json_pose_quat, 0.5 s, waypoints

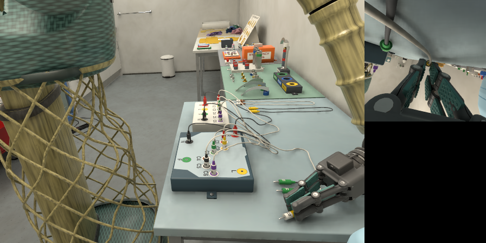R 556 -549 34, -92 -14 -36, 16 -99 0, 11. Base. Camera 290 -896 424, 10 90 -43, 99 -15 -7
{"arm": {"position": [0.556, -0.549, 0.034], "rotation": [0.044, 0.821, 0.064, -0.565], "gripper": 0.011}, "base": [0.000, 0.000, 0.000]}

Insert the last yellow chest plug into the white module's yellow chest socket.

{"arm": {"position": [0.545, -0.542, 0.169], "rotation": [0.004, 0.902, 0.052, -0.429], "gripper": 0.000}}
